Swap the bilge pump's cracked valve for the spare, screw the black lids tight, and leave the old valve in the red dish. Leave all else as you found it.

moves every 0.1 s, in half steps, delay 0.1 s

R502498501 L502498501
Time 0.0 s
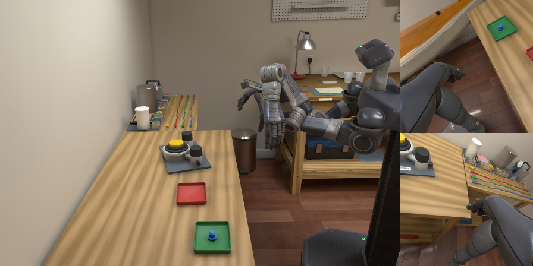C523 R562631643493599489411499546096t515488623i521606624m504606625r487607622l472604602e628632597 L558619530486598511490487599096t515512623i521394624m504394625r487393622l472396602e600623587

R502496501 L502496501
R502490501e499492502 L504490501e500492500
R504484501e499484502 L504482501e499486498
R504476501e499478502 L504476501e500478500
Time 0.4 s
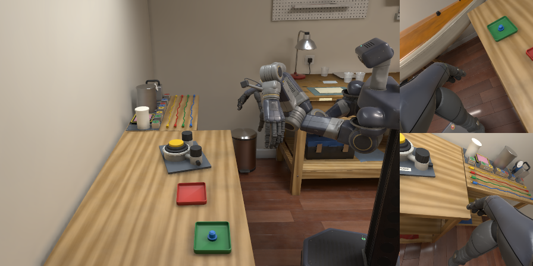C523 R562629643493599489411499546096t515488623i521606624m504606625r487607622l472604602e628630597 L558617530486598511490487599096t515512623i521394624m504394625r487393622l472396602e600621587

R502468501e499470502 L502468501e502470501
R502460501e497462503 L502460501e500462500
R504456501e497458503 L502454501e499458498
R504450501e497454503 L504450501e497456497
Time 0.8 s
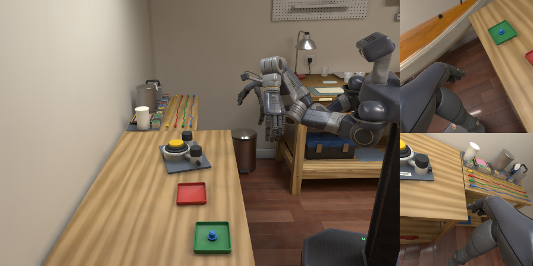C523 R562620643493599489411499546096t515488623i521606624m504606625r487607622l472604602e628622597 L558609530486598511490487599096t515512623i521394624m504394625r487393622l472396602e600613586

R502454501e497458503 L504454501e500458500
R502460501e499460502 L502460501e500462500
R504460501e499460502 L502460501e500462500
R504454501e499456502 L504454501e498458499
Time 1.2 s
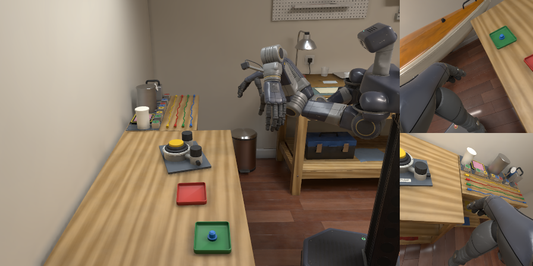C523 R562611643493599489411499546096t515488623i521606624m504606625r487607622l472604602e628612597 L558599530486598511490487599096t515512623i521394624m504394625r487393622l472396602e600603586

R502454501e499456502 L504454501e500456500
R502456501e499456502 L504456499e500456500
R502454501e499456502 L502452501e500456500
R504452501e499454502 L502452501e499454498
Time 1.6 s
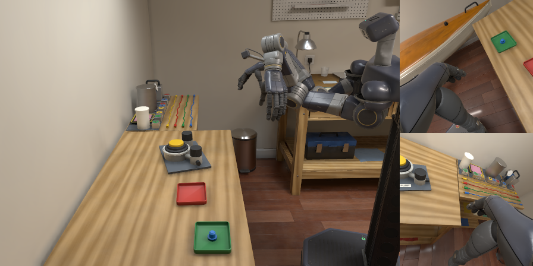C523 R562601643493599489411499546096t515488623i521606624m504606625r487607622l472604602e628602597 L558589530486598511490487599096t515512623i521394624m504394625r487393622l472396602e600593586

R504456501e499458502 L504456501e500458500
R504458501e499458502 L504456501e500460500
R502456501e499456502 L502454501e500458500
R502454501e499454502 L502454501e500456500
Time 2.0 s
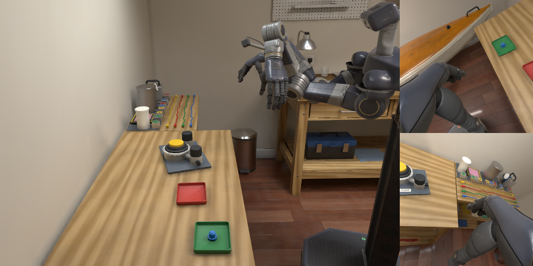C523 R562591643493599489411499546096t515488623i521606624m504606625r487607622l472604602e628592597 L558579530486598511490487599096t515512623i521394624m504394625r487393622l472396602e600583586

R502452501e499454502 L504454501e500456500
R504452501e498456501 L504454501e500456500
R504460501e499464502 L504460501e500462500
R504462501e499462502 L502460501e498462499
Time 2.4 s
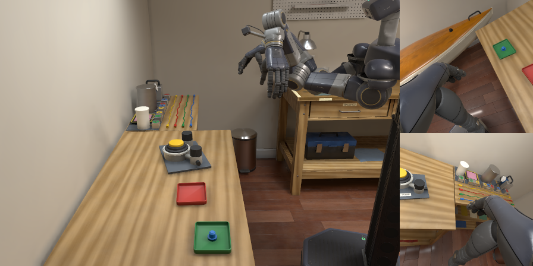C523 R562581643493599489411499546096t515488623i521606624m504606625r487607622l472604602e628583597 L558570530486598511490487599096t515512623i521394624m504394625r487393622l472396602e600574586

R502458501e499458502 L502456501e500460500
R502454501e498456501 L504454501e500456500
R504460501e497462503 L504460501e500464500
R504462501e499464504 L504462501e498466499
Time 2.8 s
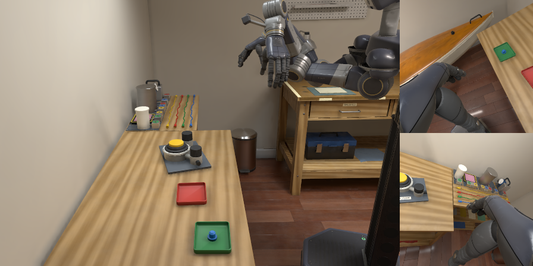C523 R562572643493599489411499546096t515488623i521606624m504606625r487607622l472604602e628574597 L558561530486598511490487599096t515512623i521394624m504394625r487393622l472396602e600565586

R504460501e499460502 L504458501e498462499
R504454501e499456502 L504454501e500456500
R504454501e499456502 L504454501e500456500
R502454501e497454503 L504454501e500456500
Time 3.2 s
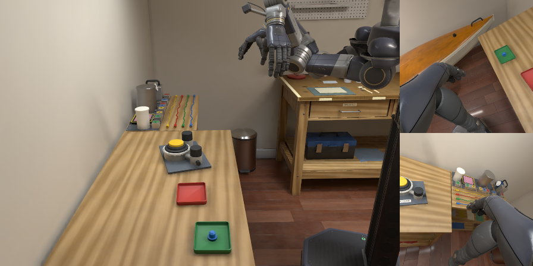C523 R562563643493599489411499546096t515488623i521606624m504606625r487607622l472604602e628564597 L558551530486598511490487599096t515512623i521394624m504394625r487393622l472396602e600556586

R502458501e499460502 L502458501e500460500
R504460501e499460502 L502460501e500462500
R504464501e500462500 L504464501e499464502
R504472501e500468500 L504470499e501470502
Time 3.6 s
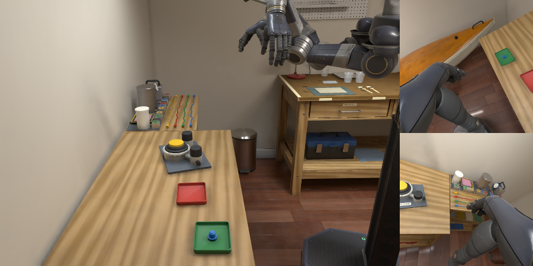C523 R562554643493599489411499546096t515488623i521606624m504606625r487607622l472604602e628556597 L558543530486598511490487599096t515512623i521394624m504394625r487393622l472396602e600547586

R504478501e499478502 L504478501e500476500
R502484501e499486502 L504484501e499486498
Le500494500
hold
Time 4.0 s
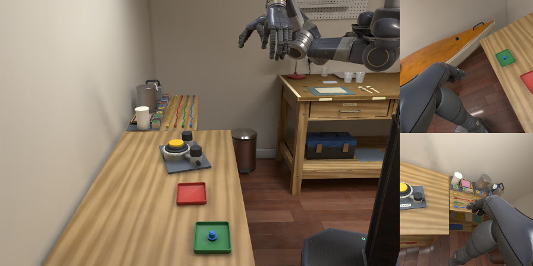C523 R562551643493599489411499546096t515488623i521606624m504606625r487607622l472604602e628552597 L558540530486598511490487599096t515512623i521394624m504394625r487393622l472396602e600543587

hold
hold
Re493506511
Re492516514
hold
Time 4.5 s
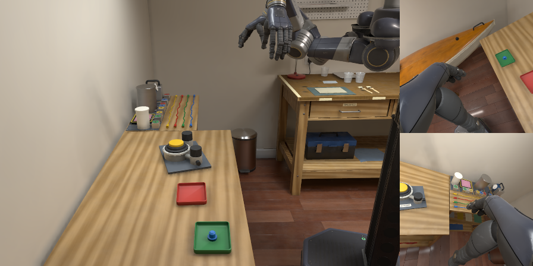C523 R562551643493599489411499546096t515488623i521606624m504606625r487607622l472604602e628554598 L558540530486598511490487599096t515512623i521394624m504394625r487393622l472396602e600543587

hold
hold
hold
R504498501
B504501503
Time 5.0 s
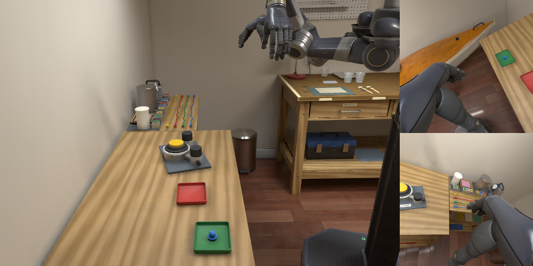C523 R562551643493599489411499546096t515488623i521606624m504606625r487607622l472604602e627554598 L558540530486598511490487599096t515512623i521394624m504394625r487393622l472396602e600543587

B511502509
B518504516
B525505522
B532507527
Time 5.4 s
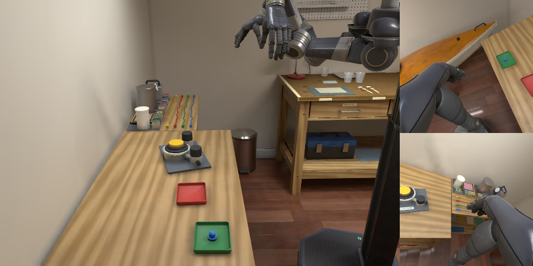C523 R553551638493599488409499542096t515488623i521606624m504606625r487607622l472604602e619554596 L554539525485598510486488598096t515512623i521394624m504394625r487393622l472396602e593543583

B538508531
B543509535
B546510539
B548511542
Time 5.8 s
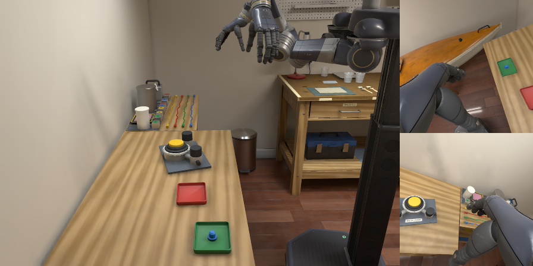C523 R528551624495599488405499532096t515488623i521606624m504606625r487607622l472604602e600554590 L541540512485598509475488596096t515512623i521394624m504394625r487393622l472396602e575543574

B550512543
B551512543
B550512542
B548511541
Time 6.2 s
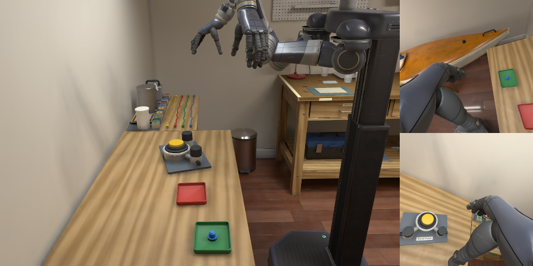C523 R501551603497599487402499519096t515488623i521606624m504606625r487607622l472604602e577554579 L529540493484598507463487592096t515512623i521394624m504394625r487393622l472396602e554543560

B545510539
B542509535
B537508531
B531506526
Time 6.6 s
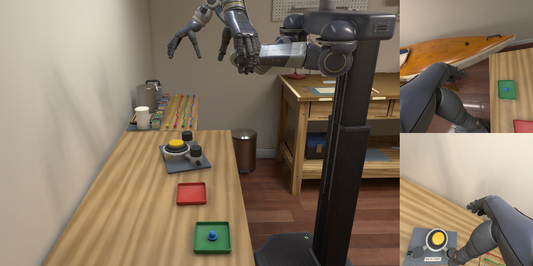C523 R481551583498599487400499508096t515488623i521606624m504606625r487607622l472604602e559554567 L521540477483598505453487587096t515512623i521394624m504394625r487393622l472396602e538543546

B524505520
B517504514
B509502509
hold
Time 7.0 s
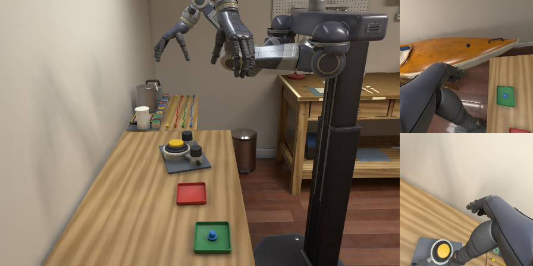C523 R473552574499599487400499503096t515488623i521606624m504606625r487607622l472604602e552554562 L518540469483598504449487585096t515512623i521394624m504394625r487393622l472396602e532543540

hold
hold
hold
hold
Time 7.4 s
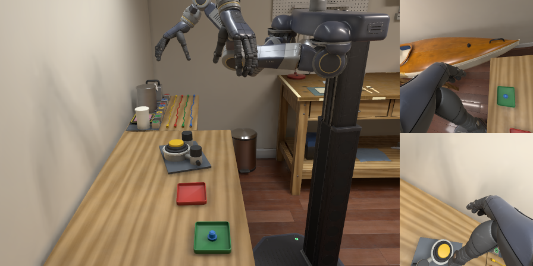C523 R474551574498599487400499503096t515488623i521606624m504606625r487607622l472604602e552554562 L519539470482598504449487585096t515512623i521394624m504394625r487393622l472396602e532543540

L496502499
hold
hold
hold
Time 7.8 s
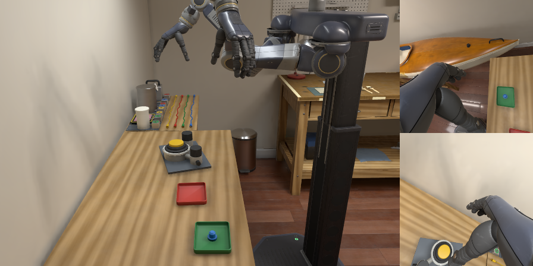C523 R473551574499599487400499503096t515488623i521606624m504606625r487607622l472604602e552554562 L518540470483598504449487585096t515512623i521394624m504394625r487393622l472396602e532543540

hold
hold
Ri501500500r500495501
Rm501500500r500472499l501485506
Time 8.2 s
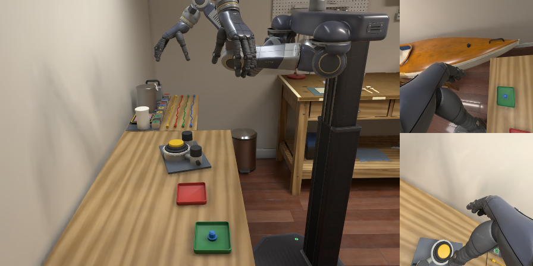C523 R474551574499599487400499503096t515488623i521606624m504606625r487606622l472604602e552554562 L518540470483598504449487585096t515512623i521394624m504394625r487393622l472396602e532543540

Ri502500500m502500500r501440477l505454502
Rr502443452l507438477
Rr506469449l506455454
Rr502493473l504484459
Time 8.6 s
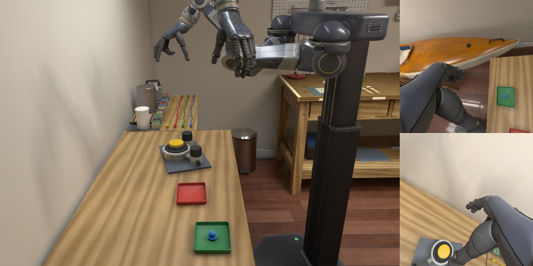C523 R474551574499599487400499503096t515488623i523605624m506606625r490540577l478539581e552554562 L518540470483598504449487585096t515512623i521394624m504394625r487393622l472396602e532543540

Rr500500492
Rr500501496l501500495
Rl501500498
Li499500500m500513500r500505501
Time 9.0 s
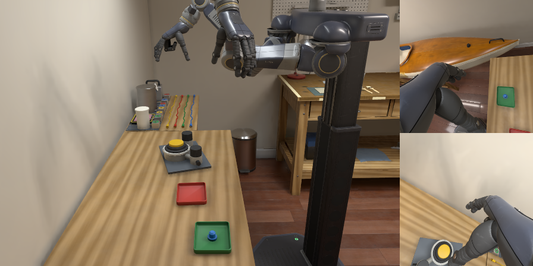C523 R474551574499599487400499503096t515488623i523606624m506606625r490540567l479538561e552554562 L518540470483598504449487585096t515512623i521394624m504394625r487393622l472396602e532543540

Li496500500m500539491r500528499l501515506
Li495500500m501556468r501560477l505546502
Li496500500m502544454r502557452l507562477
Lm502521461r505531449l506545454
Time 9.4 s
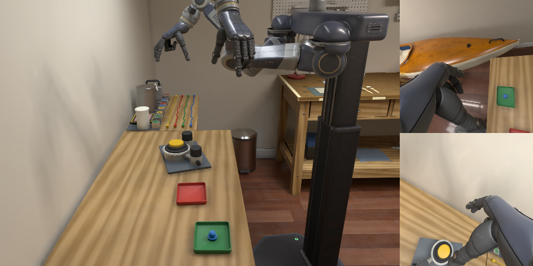C523 R474551574499599487400499503096t515488623i523606624m506606625r491541566l479539560e552554562 L518540470483598504449487585074t515512623i516395624m505452594r489454597l475445602e532543540

Lm501505481r502506470l504516459
Lr500500490l501501482
Lm500500498
R503504503t500506501i500490501m500493500 L502504501498500499500t500494501i499511501m500500499r500500498l500499497
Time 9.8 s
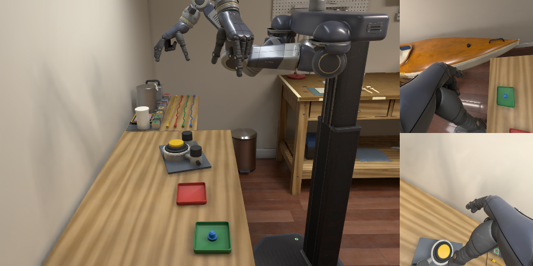C523 R474551574499599487400499503096t515488623i523606624m506606625r491541566l479539560e552554562 L518540470483598504449487585072t515512623i516395624m506456575r490460567l479462563e532543540

R504512507499504502500t500512501i500487501m500488500 L500514500494504500500t500488501i499517501l500499497
R505528514499510502500t500508501i501494500m500488500 L497530497487508501500t500487501i500515501r500500499
R506548522499516504500t500506500i501496500m500495500 L491552494481512501500t500487500i500513500e505590504
R509566529498522506500t500503500i500498500 L488574492473518499500t500487500i500513500e513632489
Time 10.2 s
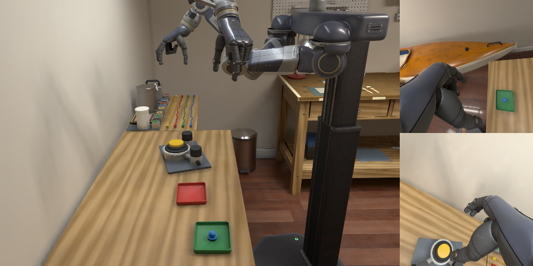C523 R474558576496599487401497510081t515498624i524594625m506594625r491541566l479539560e554560561 L517547468482598496454495589048t515498624i515414625m506456574r490460566l478461560e533554541

R511582534498528508500t500514501i499492501m500495500r500500498l500501498 L488592491468526497500t500487500i500505500e533654492
R513594537498532508500t500504500i500498500m500498500r499500500l500500499 L488602492467532499500t500490500i500504500e556652507
R512596539500534508500t500498500i500501500 L490606499469536500500t500492499i501510499m500500499r500500499l501500499
R512596541500534508500r500500501l500500501 L494606507474540497500t500501500i500502500m500500501r499500500
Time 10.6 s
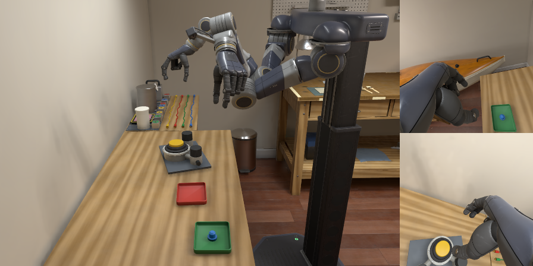C523 R476578584487598487406492533071t515505625i524590626m506591625r490540566l479539559e563579563 L513569466480595477476518595029t515484624i515424625m506456574r490460566l479461560e544587542

R512596541498532508500e549578526 L498604514480542497500t500495500i500506500m501500500
R512598539498532508500e552572531 L501604521486542498500t500500501i500497500m500500501r500500501
R513598537500532508500e550570536 L503604526492544500500e625598476
R513596537500532508500 L506602533498544499500i500496500e630582463
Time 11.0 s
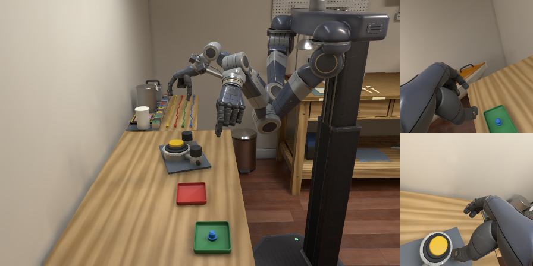C523 R477597591479597490416488553076t515501625i524592626m506592625r490541566l479539560e572592568 L512589469474593473503529596026t515482625i515426625m506457575r490460566l479461559e562606542

R511596536498532508500 L510598538504542499500t500501500e629564458
R510594538498536506500 L515594545510540501500
R509590542498542499500 L519590553516540502500
R509584544496548491500 L522586558522538504500
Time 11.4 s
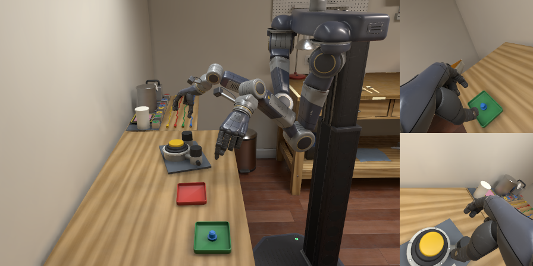C523 R479620601473596496436485576076t515501625i524592626m506592625r490541566l479539560e583606579 L515613480467594489537524590029t515483625i515423625m506457575r490460566l479461559e599622529

R508576546495558480500 L525582561528534505500
R506564545495564474500 L527574561531530506500
R505550543495560472500 L526562559531526506500
R504536538495550474500 L524550550528520505500
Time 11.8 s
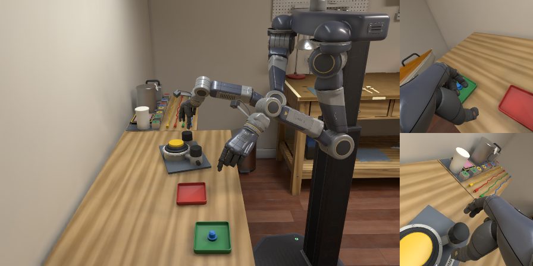C523 R481635611490600501474496596076t515501625i524592626m506592625r490541566l479539560e571600575 L520629494463591517556507582029t515484625i515423625m506457575r490460566l479461559e625620513

R504522530496536482500 L519532536520512503500
R504512518499522489500 L512518524512506501500
R504504509499510496500
hold
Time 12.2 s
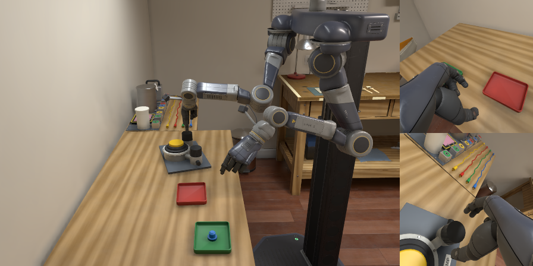C523 R482638615500600500493500600076t515501625i524592626m506592625r490541566l479539560e562596576 L522634499463588528561500579029t515484625i515423625m506457575r490460566l479461559e632617509

hold
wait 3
R503500503 L503498503
hold
L503498503
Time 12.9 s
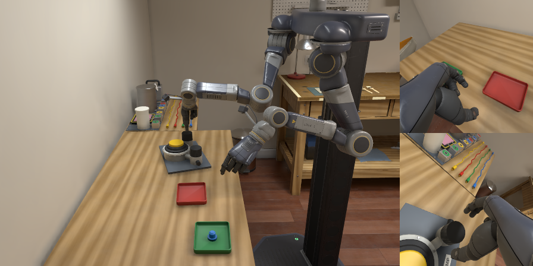C523 R482638615500600500493500600076t515501625i524592626m506592625r490541566l479539560e562596576 L522634499463588528561500579029t515484625i515423625m506457575r490460566l479461559e632617509

hold
hold
R501506502t500501500i500499500m501498500e497494497
R501514502t500504500i500496500m501495500
R501522502m500495500
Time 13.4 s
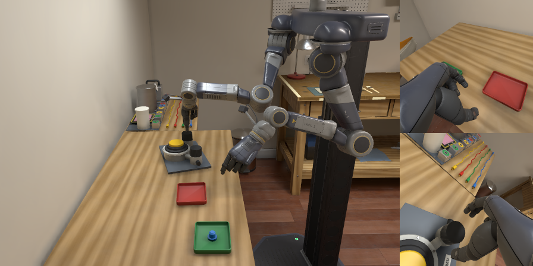C523 R482639615500600500493500600074t515502625i523591626m506591625r490541566l479539560e562595575 L522634500463588528561500579029t515484625i515423625m506457575r490460566l479461559e632616509

R503530505t500503500i500496500m500495500
R501530504t500503500i500496500m500495500
R501530504t500503500i500496500m500495500
R501526502t500503500i500496500m500495500
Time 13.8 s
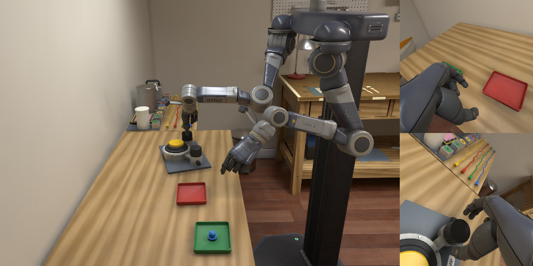C523 R482646615500600500493500600064t515506625i523586626m506584625r490541566l479539560e563598577 L522634500463588528561500579029t515484625i515423625m506457575r490460566l479461559e632617509

R502522501t500503500i500496500m500495500
R502516501t500504500i500496500m500495500
R502510501i500495500m500495500
R501504502t500504500i500495500m500495500
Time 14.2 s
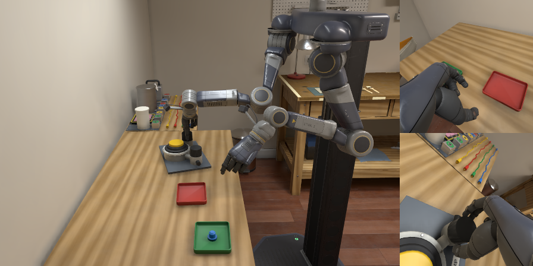C523 R482650615500600500493500600054t515510625i523581626m506578625r490541566l479539560e563599578 L522634500463588528561500579029t515484625i515423625m506457575r490460566l479461559e632617509

Rt500504500i500495500m500499500
R502500501t500504500i500495500m500501500
Rt500505500i500494500
Rt500505500i500499500
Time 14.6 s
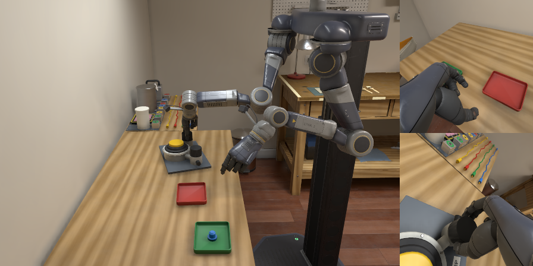C523 R482651616500600500493500600047t515515625i524575626m506578626r490541566l479539560e563599578 L522634500463588528561500579029t515484625i515423625m506457575r490460566l479461559e632617509

Rt500508499i500495499m500495499r500500499l500500499
R502498501500498500500t502524495i499487497m500487497r500500497l500500498
R502498501500492500500t503538488i498478494m499480493l501500497
R502498501500480500500t504541486i497477494m499480493r500500497
R502498501500466500500t503542485i497475493m499478492r500500497l501501497
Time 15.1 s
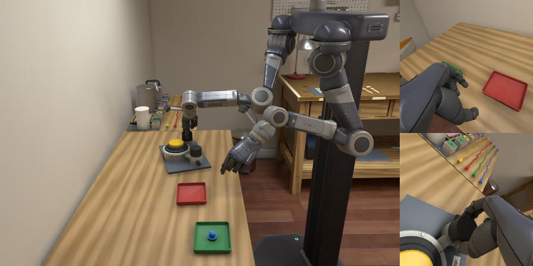C523 R482651615500600500488500599042t516517624i524575625m506575625r490540564l479539557e565600579 L522634500463588528561500579029t515484625i515423625m506457575r490460566l479461559e632617509

R502498501500450500500r500500497e542524505
R500498500498432499500t498541485r500500497l500500498
R500498500498416499500m501480493r500500497l500500498
R500498500500402500500
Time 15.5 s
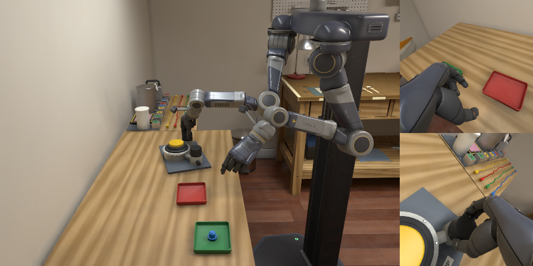C523 R482651616501600500456500590042t521518625i523575625m505574625r490540560l479540555e572605580 L522634500463588528561500579029t515484625i515423625m506457575r490460566l479461559e632617509

R502498501499394502500t497541485r500501497l500501498
R504498501499394502500
R504498501500396500500
R505498504500396500500t503542485r499501499l500501499
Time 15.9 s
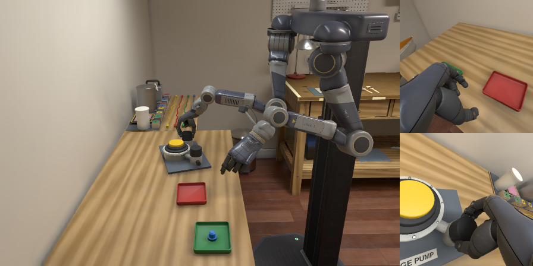C523 R482651615500600500403500525042t513517624i524574625m506575625r491541557l479541552e582616597 L522634500463588528561500579029t515484625i515423625m506457575r490460566l479461559e632617509

R505500504500396500500e456506534
R505500504500396500500
R505500504499394498500
R503500503499388498500t505542485r500501499e397468520
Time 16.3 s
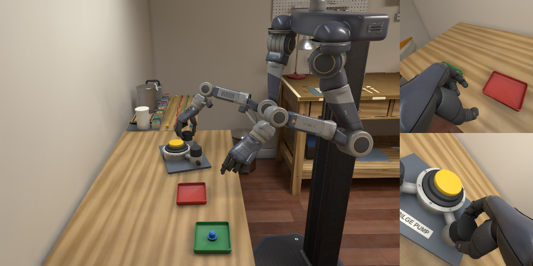C523 R482651615500600501409500458042t513517624i524574625m506575625r490542556l478542551e574617602 L522634500463588528561500579029t515484625i515423625m506457575r490460566l479461559e632617509

R503500503498384499500
R503500503498382499500
R501498502501380498500
R501498502501380498500t506542484i497477493e411444546
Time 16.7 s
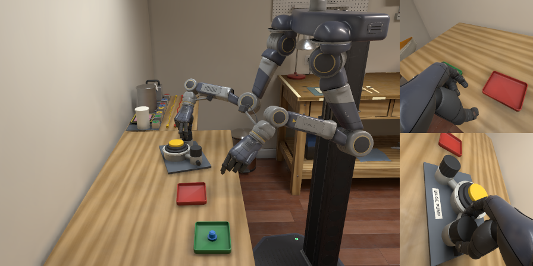C523 R482651615499600500484500401042t513517624i524573625m506575625r490543556l478542551e548607612 L522634500463588528561500579029t515484625i515423625m506457575r490460566l479461559e632617509

R501498502501380498500
R501498502500386500500
R503498505500398500500
R503498505501426498500
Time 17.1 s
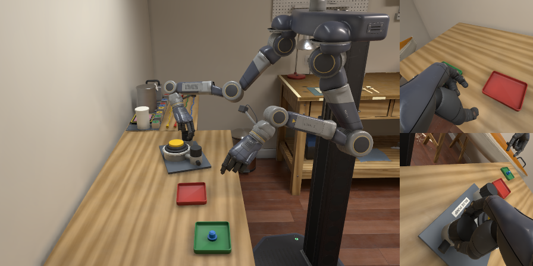C523 R482651615499600499565500424042t515517624i525573625m506574625r490543556l478542551e534595619 L522634500463588528561500579029t515484625i515423625m506457575r490460566l479461559e632617509

R501498504502466499500
hold
R503498503500498500500
hold
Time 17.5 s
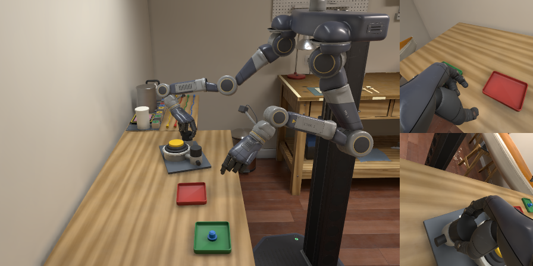C523 R482650615500600500581500442042t515517624i525573625m506574625r490543556l478542551e532593620 L522634500463588528561500579029t515484625i515423625m506457575r490460566l479461559e632617509

Rt504539487i497478494m500481493
R501498502502502501500t502521496i498489498m500490497
Rt501500500i500499500m500499500
R501498502500508500500t500498500i500501500m500501500
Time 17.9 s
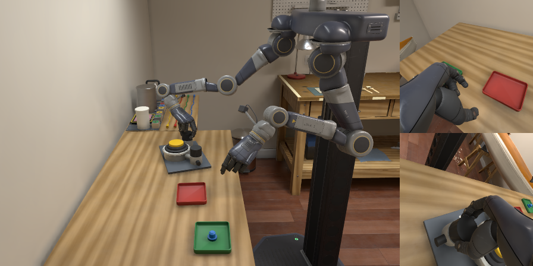C523 R482650616500600500581500441043t514517624i525574626m506575625r490543556l478542551e532593620 L522634500463588528561500579029t515484625i515423625m506457575r490460566l479461559e632617509

R501500502500522500500t500498500i500502500m500502500
R501500502500544500500t501497500i500503500m500503500
R502500501500570500500t501493500i499507500m500506500r500499502l500499501
R502498499502592501500t501495500i499508500m500507500r500498506l500500503e547546471
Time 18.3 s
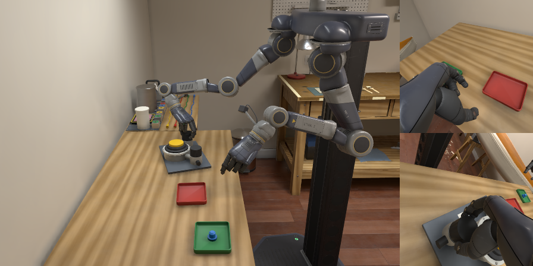C523 R482651616500600500564500423051t515513624i525578626m506579626r490543556l478542551e536598619 L522634500463588528561500579029t515484625i515423625m506457575r490460566l479461559e632617509

R505498497500608500500t500498500i499505500m500504500r500498506l500499503
R504500499500616500500t500501500i499501500m500500499r500500502l501498506
R504500501500618500500i500499500m500498500r500499503
R502498501500618500500t500501500m500499500r500499503l500500503e588542451
